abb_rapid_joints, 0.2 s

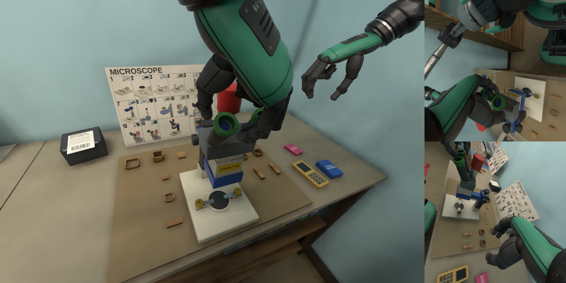R joints 128 72 -89 75 123 -95 -51, 503 -403 304, 0 0 -100, 45 89 0, 43, tips 15 18 124, 23 76 125, 6 76 125, -10 40 66, -22 39 60. L joints 130 19 -75 105 113 -76 -37, 364 -96 330, 52 3 -85, 45 83 31, 43, tips 15 -17 124, 23 -75 125, 6 -76 125, -10 -40 66, -21 -39 59. Torso joints 184. Base. Head -14 26. Camera 182 -23 442, 76 -22 -61, -24 -97 5
T_ROB_R: MoveAbsJ [128.2,72.2,-89.2,75.2,122.6,-95.3,-50.8], vmax, fine, tool0;
T_ROB_R: g_MoveTo 43.0;
T_ROB_R: Set_thumb [14.7,17.7,124.2];
T_ROB_R: Set_index [23.5,75.7,125.2];
T_ROB_R: Set_middle [6.2,75.8,124.7];
T_ROB_R: Set_ring [-10.1,40.0,65.6];
T_ROB_R: Set_little [-21.6,38.9,59.6];
T_ROB_L: MoveAbsJ [130.3,19.4,-75.1,105.4,113.1,-76.4,-37.2], vmax, fine, tool0;
T_ROB_L: g_MoveTo 43.5;
T_ROB_L: Set_thumb [15.4,-17.1,124.4];
T_ROB_L: Set_index [23.5,-75.3,125.2];
T_ROB_L: Set_middle [6.3,-75.9,124.8];
T_ROB_L: Set_ring [-10.1,-40.2,65.9];
T_ROB_L: Set_little [-21.2,-38.9,59.2];
Set_torso [183.7];
Set_base [0.0,0.0,0.0];
Set_head [-14.3,25.9];

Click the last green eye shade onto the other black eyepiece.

T_ROB_R: MoveAbsJ [128.2,72.3,-89.3,75.3,122.6,-95.3,-50.8], vmax, fine, tool0;
T_ROB_R: g_MoveTo 42.9;
T_ROB_R: Set_thumb [14.7,17.2,124.0];
T_ROB_R: Set_index [23.3,75.4,125.2];
T_ROB_R: Set_middle [6.2,76.4,124.7];
T_ROB_R: Set_ring [-10.1,40.0,65.4];
T_ROB_R: Set_little [-21.0,39.0,59.6];
T_ROB_L: MoveAbsJ [132.0,19.4,-73.7,103.3,114.2,-77.8,-36.7], vmax, fine, tool0;
T_ROB_L: g_MoveTo 43.4;
T_ROB_L: Set_thumb [15.5,-17.2,124.4];
T_ROB_L: Set_index [23.5,-76.2,125.2];
T_ROB_L: Set_little [-21.0,-39.3,59.6];
Set_base [0.0,0.1,0.0];
Set_head [-14.2,25.9];
